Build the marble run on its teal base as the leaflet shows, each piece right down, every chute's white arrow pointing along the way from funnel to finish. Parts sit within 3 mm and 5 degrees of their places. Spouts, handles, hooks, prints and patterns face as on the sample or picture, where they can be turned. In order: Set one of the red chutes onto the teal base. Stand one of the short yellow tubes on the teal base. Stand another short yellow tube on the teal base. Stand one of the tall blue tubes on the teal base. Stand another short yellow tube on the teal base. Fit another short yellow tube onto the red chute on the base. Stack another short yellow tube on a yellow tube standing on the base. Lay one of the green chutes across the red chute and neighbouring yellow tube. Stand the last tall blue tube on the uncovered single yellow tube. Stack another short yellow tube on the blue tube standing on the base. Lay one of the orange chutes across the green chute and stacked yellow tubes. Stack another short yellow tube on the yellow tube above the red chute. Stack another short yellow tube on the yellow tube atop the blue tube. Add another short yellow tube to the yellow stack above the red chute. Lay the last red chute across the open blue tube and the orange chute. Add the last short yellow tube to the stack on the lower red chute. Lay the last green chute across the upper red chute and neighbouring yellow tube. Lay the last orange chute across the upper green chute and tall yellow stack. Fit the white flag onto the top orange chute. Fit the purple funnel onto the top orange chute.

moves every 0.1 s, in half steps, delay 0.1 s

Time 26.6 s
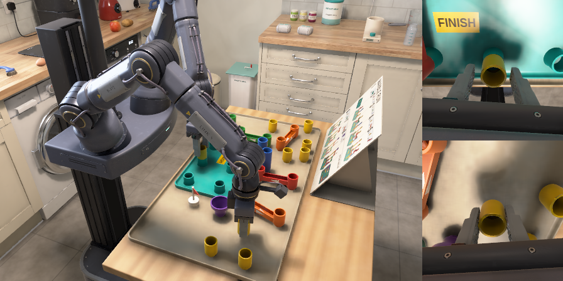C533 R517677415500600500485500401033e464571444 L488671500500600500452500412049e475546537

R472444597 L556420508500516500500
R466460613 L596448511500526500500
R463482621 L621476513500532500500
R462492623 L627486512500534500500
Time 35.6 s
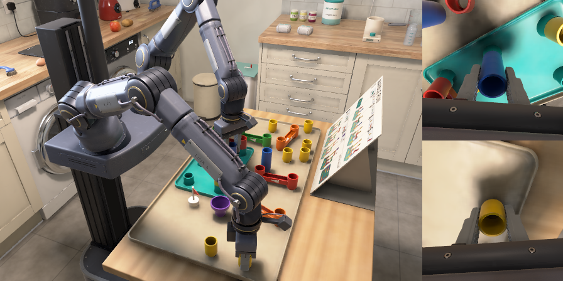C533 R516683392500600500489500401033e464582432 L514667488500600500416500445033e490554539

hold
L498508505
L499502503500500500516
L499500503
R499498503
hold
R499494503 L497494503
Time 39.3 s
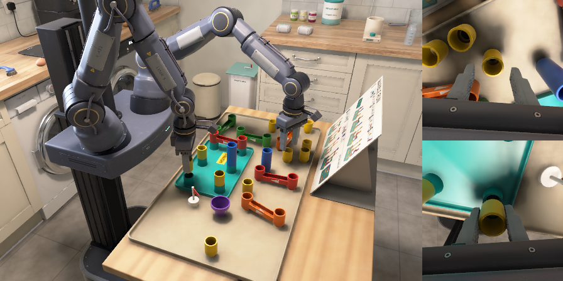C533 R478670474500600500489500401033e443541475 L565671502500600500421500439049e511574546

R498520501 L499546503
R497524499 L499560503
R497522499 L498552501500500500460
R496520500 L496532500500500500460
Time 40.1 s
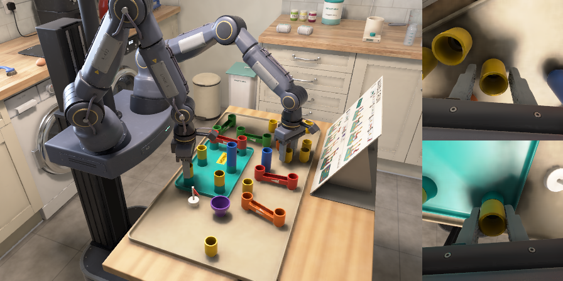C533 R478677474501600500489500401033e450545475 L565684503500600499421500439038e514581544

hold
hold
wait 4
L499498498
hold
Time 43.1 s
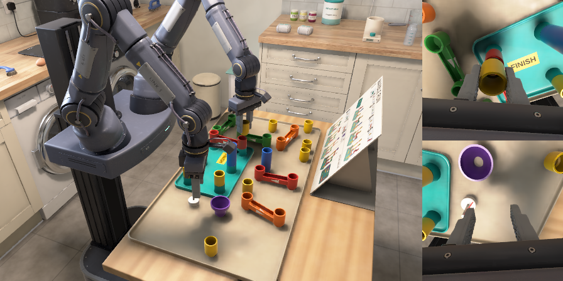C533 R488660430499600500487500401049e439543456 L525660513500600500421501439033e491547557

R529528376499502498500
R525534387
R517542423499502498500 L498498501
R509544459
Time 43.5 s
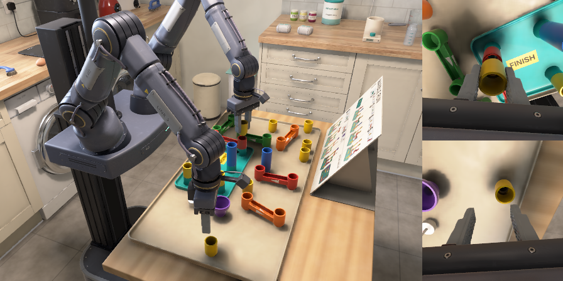C533 R494666405500600501486501401049e447554443 L525660513500600500421500439033e490547558

R503530488
hold
hold
hold
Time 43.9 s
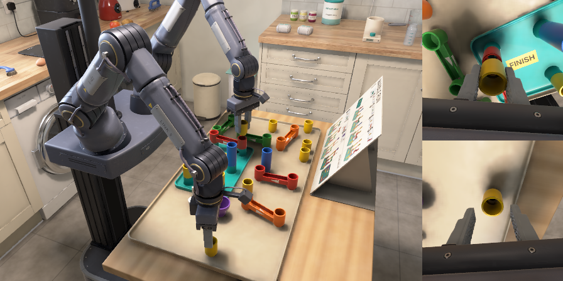C533 R495672402500600501486501401049e450559439 L525660513500600500421500439033e490547558

hold
hold
R499496503 L499500503
hold
R499498503
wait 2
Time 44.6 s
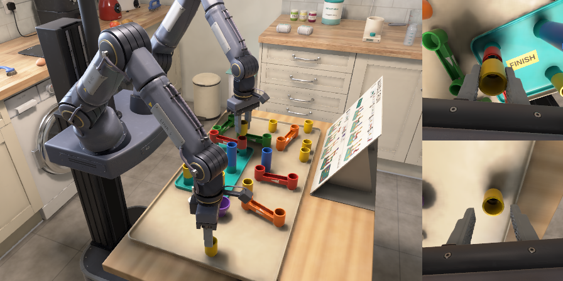C533 R495671402500600500486500401049e450559439 L525660513500600500421500439033e490547558

R498522501 L497510503
R500544500 L498520505
R500558500 L498524505
R501552502500500500460 L499522503
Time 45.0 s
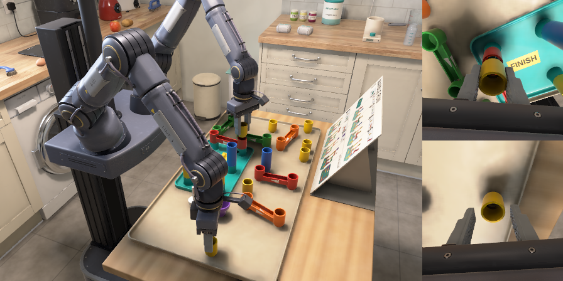C533 R495676402500600500485500401049e452562438 L525662514500600500421500439033e491548557

R497532503500500500460 L497520503
R499510503500500500460 L497518503
L498518505
L498518505
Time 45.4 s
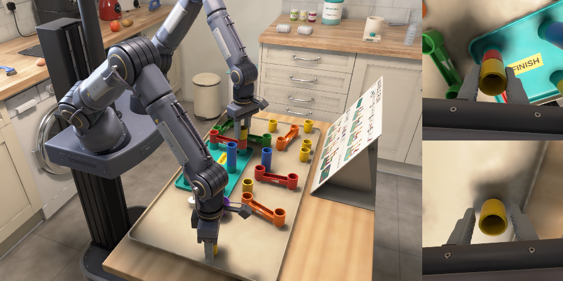C533 R495683402500600500485500401045e455566436 L525666514500600500421500439033e493549555

R498500501500500500463
L498514505
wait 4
L497508503
L499502503501500502517
L499500503
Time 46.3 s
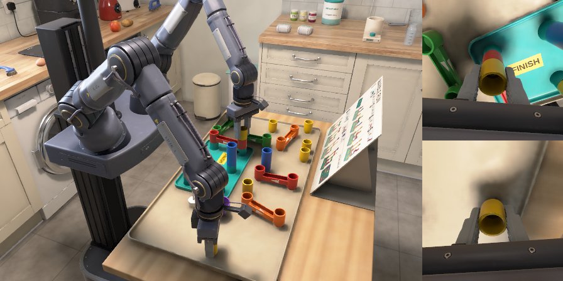C533 R495683402500600501485501401033e455566436 L525667514500600500421500439033e493549555

hold
hold
hold
hold
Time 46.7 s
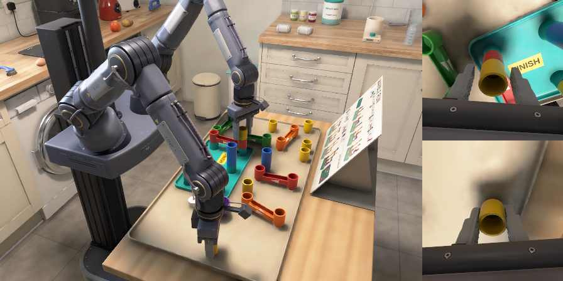C533 R495683402500600501485501401033e455566436 L525667514500600500421500439050e493550555

R499496503 L498496501
R496474506 L498478501
R495452518 L498456501
R486440554e480446545 L501426506499498498500
R476442595e476434565 L506412515499494498500
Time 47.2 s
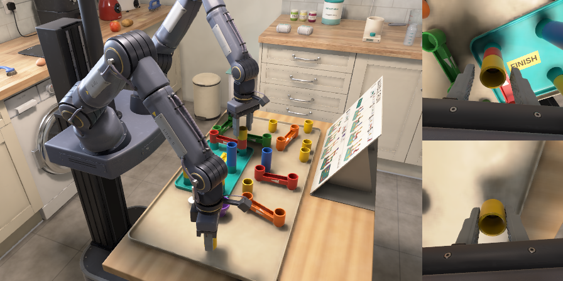C533 R495679403500600501485501401033e453563437 L525663514500600500421500439050e491548557

R469448620498500501500e469432570 L525426544500478500500
R469454629e463438570 L546458572500462500493
R468458632e462444569 L554508584500458500500
R468460632e460450568 L547550573500462500500
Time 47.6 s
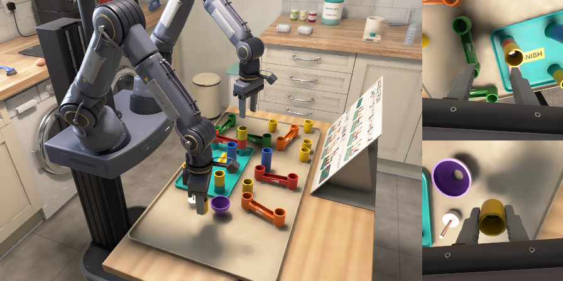C533 R489667428500600499485499401033e447549451 L531649524500600500433500426050e486543566

R466464632e458456568 L533582551500472500500
R465472631 L520594531500484500500
R466474628 L506580515500492500500
R468478623 L501558508
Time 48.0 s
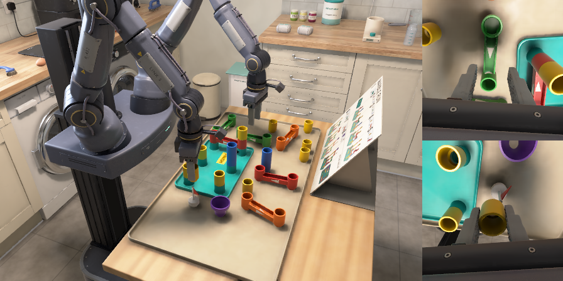C533 R482661456500600499485499401033e438540466 L538665533499600500447499415043e494548565

R473492599 L499530503
R481506567
R491510534
R497504512
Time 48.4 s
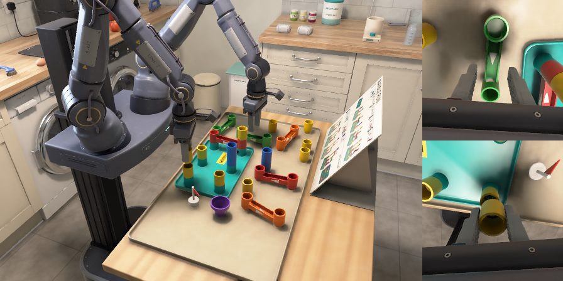C533 R478660474500600500485500401033e433536475 L538671534500600500448500415043e498552563

hold
L498498501
hold
hold
R499500498
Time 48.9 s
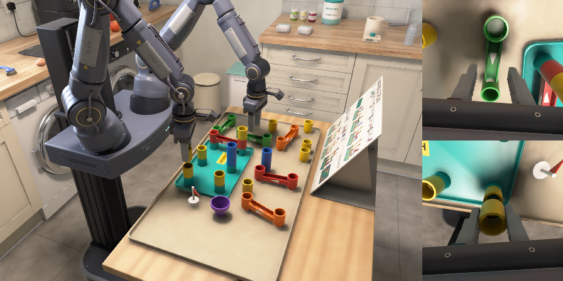C533 R478660474500600500485500401033e433536476 L538671534500600500448500415043e498552563

hold
hold
hold
R497510499 L489524505
R496520500 L481550511
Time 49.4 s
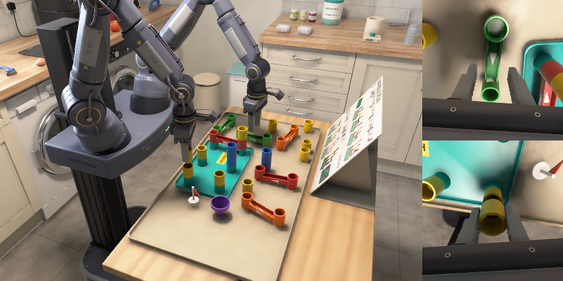C533 R478660474500600500485500401033e434537476 L538671534500600500448500415043e498552563

R497524499 L478564514
R498522501 L478560514500500500460
R498520501 L486536508499500498460
R496520502 L493514503499500498460
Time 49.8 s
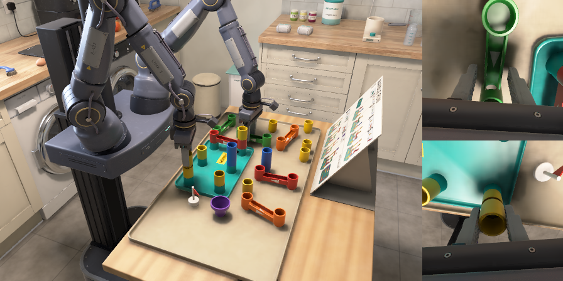C533 R478665474500600500485500401033e438538476 L534684536499600500448500415043e502556560

R496518500
R496516500
L500498500500498500473
hold
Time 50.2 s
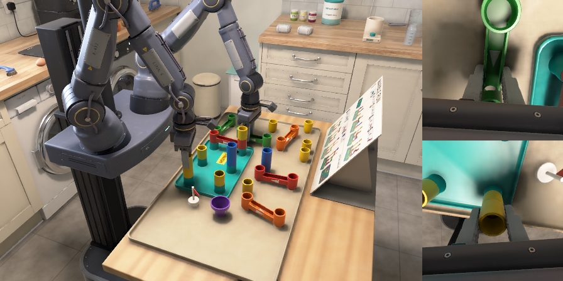C533 R477667474500600500485500401033e440539476 L534684537500600499448500415024e503557560

hold
hold
L497498499
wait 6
L499498498
hold
hold
hold
R497508499
R497502499500500500516
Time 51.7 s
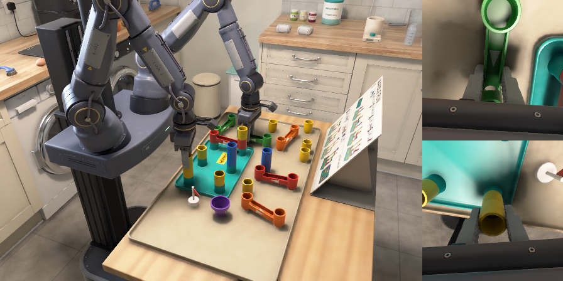C533 R477667474500600500485500401033e440539476 L534684536500600499448500414023e503557559

R498500501
hold
hold
hold
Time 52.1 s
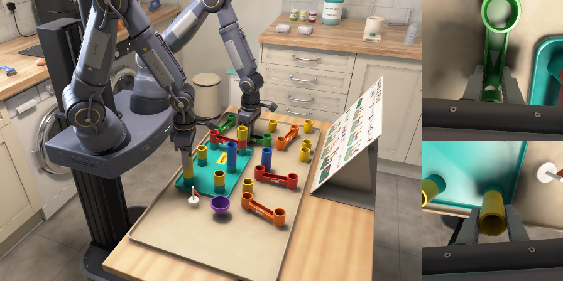C533 R478667474500600500485500401041e440539476 L534684536500600500448500414023e503557560

hold
R497496499 L498494501
R497480499 L498474501
R497458499 L496446500502502499500
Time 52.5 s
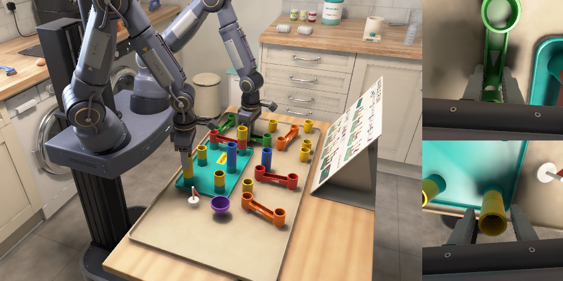C533 R477666474500600500485500401049e440539476 L534684536500600500448500414023e503557560

R499428498499496498500 L489412494502510499500
R501412493500488500500 L481386491500520500500
R504428479500462500500 L468374486500532500500
R508460464500442500500 L456378478501546502500
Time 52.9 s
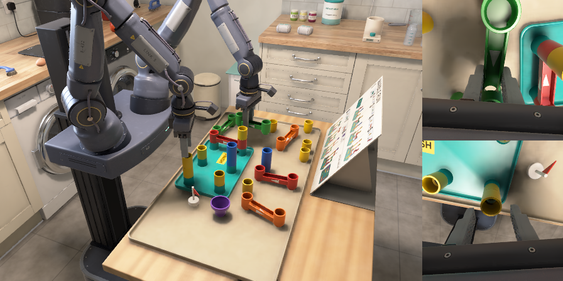C533 R478652473500600500492500400049e428535474 L531665535501600500440500420023e493548565

R509498466500446500500 L437408466501568502500
R507522475500462500500 L420442456501588502500
R500522491498480501500 L408482453500600500500
L404508450500602500500
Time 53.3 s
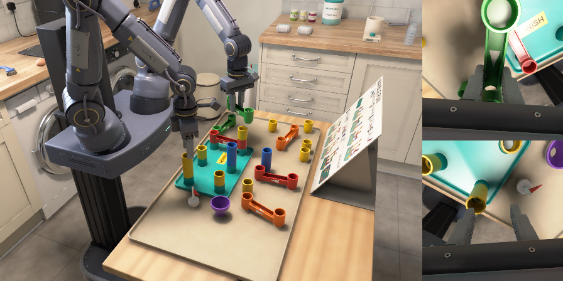C533 R480652467500600500525500403049e426535467 L518648528500600500408500460023e481540574

R498500501 L408534453500600500500
L412550453500596500500
L433556466498572501500
L456550478499546503500
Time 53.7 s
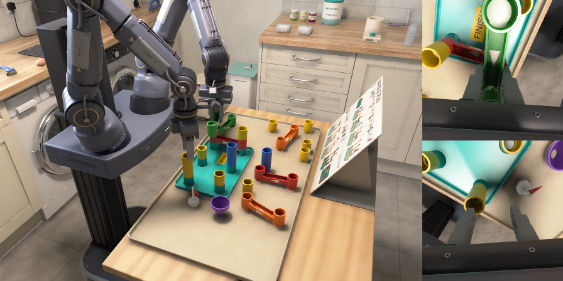C533 R479652467500600500526500403049e427535468 L500656518501600500404500527023e481540570

L479530492500520500500
L493510499500506500500
hold
hold
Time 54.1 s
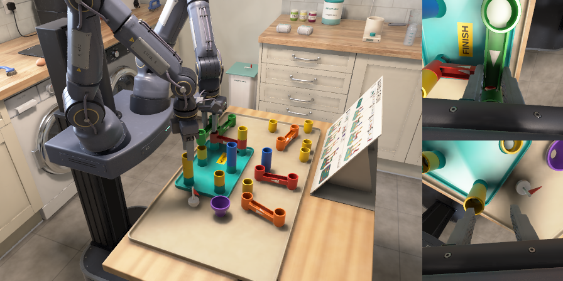C533 R479652467500600500526500403049e427535468 L496661516500600500409500541023e484542565

hold
hold
L500510500
L501520502
L499524503
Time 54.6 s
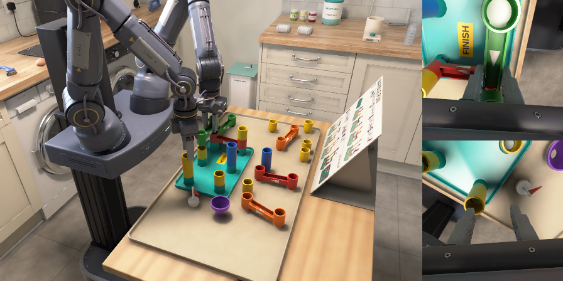C533 R479652467500600500526500403049e427535468 L496662516500600500409500540023e485542564

L499522503
L498520501
L498518501
L499518503
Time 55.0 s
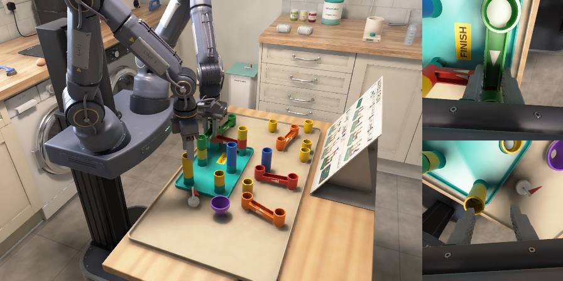C533 R479652467500600500526500403049e427535468 L496667516499600500409500540023e487544561

L499516503
L501514506
L501514508
hold
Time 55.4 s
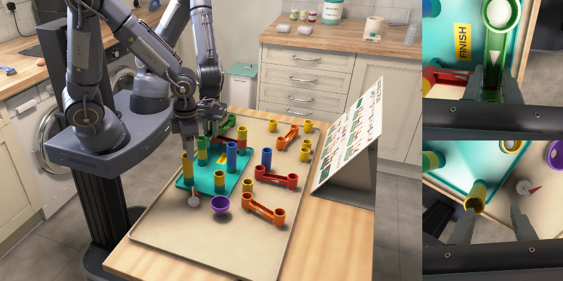C533 R479652467500600500526500403049e427535468 L496668516500600500409500540023e488545560

hold
L500506504
L498500501500500500526
hold
hold
